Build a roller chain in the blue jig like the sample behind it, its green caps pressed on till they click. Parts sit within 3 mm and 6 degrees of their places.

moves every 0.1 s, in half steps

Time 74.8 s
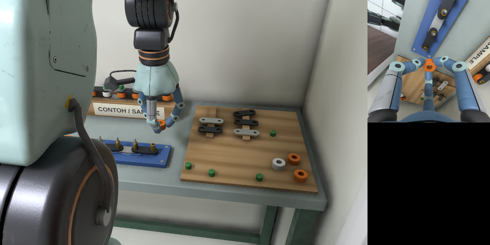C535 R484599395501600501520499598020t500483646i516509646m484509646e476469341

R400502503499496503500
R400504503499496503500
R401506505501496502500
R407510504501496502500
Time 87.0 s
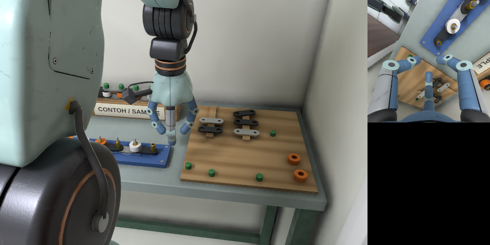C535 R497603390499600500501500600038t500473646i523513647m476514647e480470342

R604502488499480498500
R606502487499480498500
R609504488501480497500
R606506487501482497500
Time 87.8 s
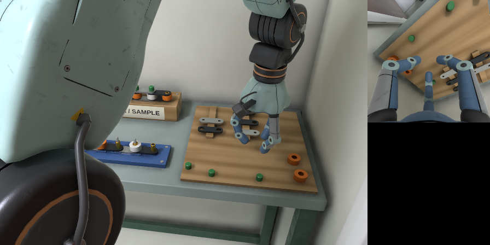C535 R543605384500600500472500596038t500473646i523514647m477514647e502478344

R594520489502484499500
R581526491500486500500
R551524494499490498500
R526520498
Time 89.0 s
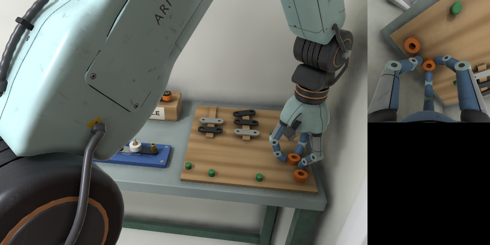C535 R562615382500600500461500592031t500477647i520511647m480512647e515488347

Rt500506500i495497500m505497500
Ri495498500m505497500
Rt500505500i495498500m505497500
R497498499t500501499i498499499m502499499
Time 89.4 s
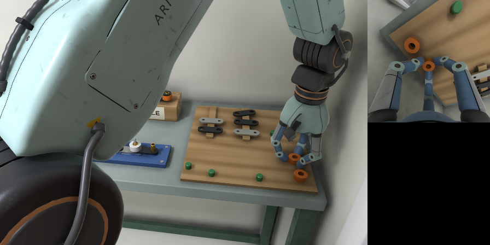C535 R562615382501600500461500592023t500481647i517510647m483510648e515488347

R491486500t500505497i493496496m507496496
R483470502500502500500t500509495i488493493m512493493
R455458505500508500500t500511495i486492492m514492492
R426456510500512500500i487492493
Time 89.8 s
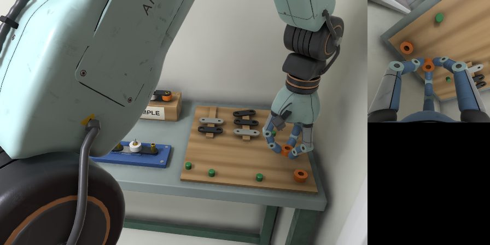C535 R554608383501600500465500594020t500481646i515509646m484509646e510483345

R409462512500514500500
R402470511500516500500
R402478511499516503500m513492494
R402484511499516503500
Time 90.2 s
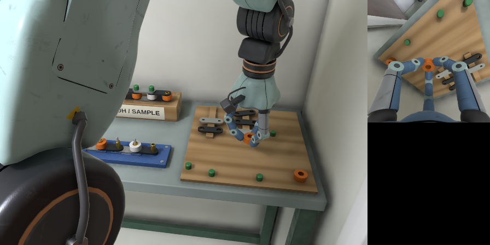C535 R533602386501600500476500597020t500481646i516509646m484509646e497475342

R400486512498516501500
R400488512500516500500
R402492511501516502500
R402494511499516503500
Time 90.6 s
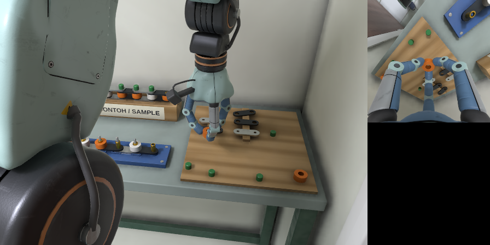C535 R511600388501600500489500599020t500481646i516509646m484509646e486470340

R398496513499516503500
R400498512501516502500
R400500512501516502500
R403500513501516502500
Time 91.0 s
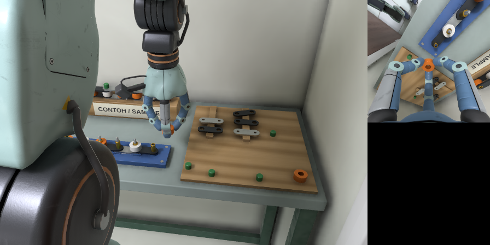C535 R489600391501600500501500600020t500481646i516509646m484509646e477468339

R401504514501516502500
R400508512499516503500
R406512511498514501500
R420514511500512500500
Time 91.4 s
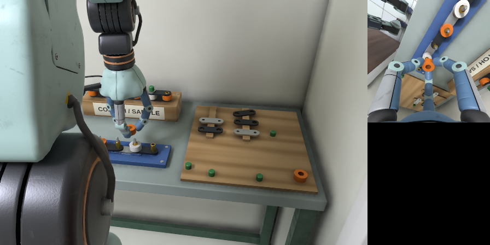C535 R468601394501600500512500599020t500481646i516509646m484509646e470469342

R445514506501510502500
R470514502
R489510501
hold
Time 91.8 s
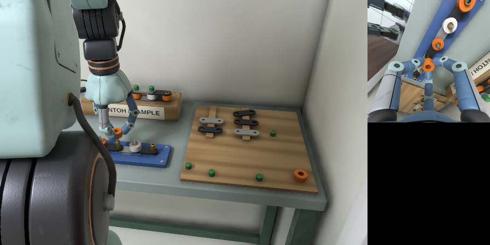C535 R462604394500600500515500599020t500481646i516509646m484509646e466470344

hold
hold
R500508500
R499516503
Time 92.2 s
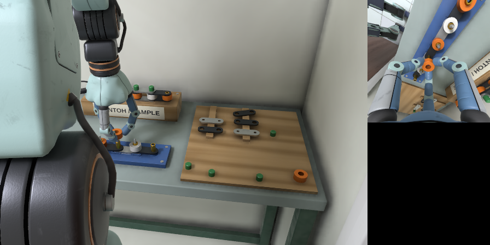C535 R462605395500600500515500599020t500481646i516509646m484509646e467471345

R499518503i488492494m513491493
R500516500
R500512500
R500510500
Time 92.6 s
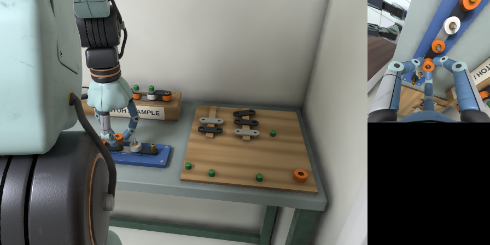C535 R462608395500600500515500599020t500481646i516509646m484509646e466472348

hold
hold
hold
R500510500
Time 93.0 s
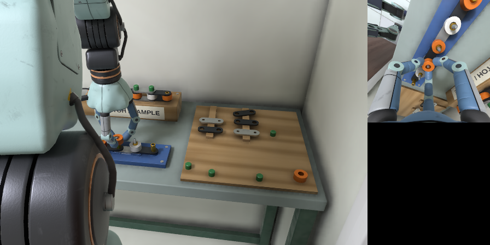C535 R462609395500600500515500599020t500481646i516509646m484509646e466473348

R500518500
R500518500
R500514500t500508497i491494496m510493495
Rt500503499i497498499m503498499
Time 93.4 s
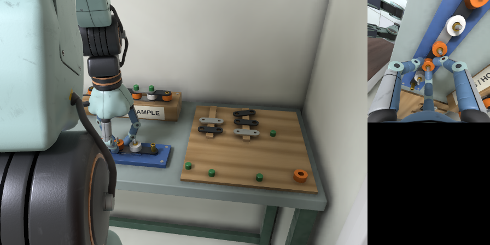C535 R462613395500600500515500599021t500481646i516509646m484509646e466475351

Rt500499500i501501500m499501500
Rt500497500i503502500m497502500
Rt500496500i503502500m497502500
hold
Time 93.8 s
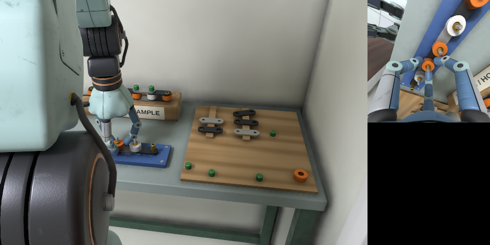C535 R462612395500600500515500599028t500477647i519510646m481511647e466475351

Rt500499500i502501500m498501500
hold
R500498500t500498500i504502500m496502500
R500480500t500497500
R506462499t500497500i503502500
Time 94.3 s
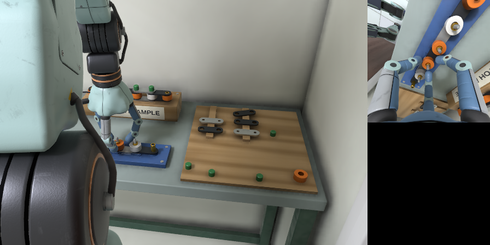C535 R462609395500600500515500599035t500475647i522512646m477513647e466474350

R532454492500498500500t500498500
R561454484500496500500
R585468478499494498500
R600482475499492498500
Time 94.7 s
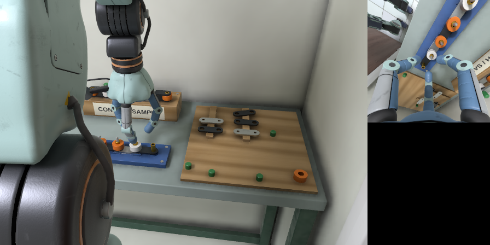C535 R476601391500600500512500599037t500473647i523513646m477513647e471468341

R607492475499490498500
R608496473498490496500
R606498474498492496500
R606500474500492496500
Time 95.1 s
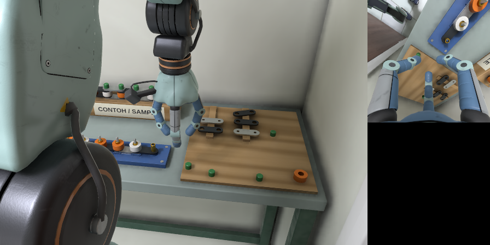C535 R500600385501600500505500600037t500473647i523513646m477513647e479467338

R606504474500492496500
R608504473498492496500
R606506474499492498500
R608508473499490498500
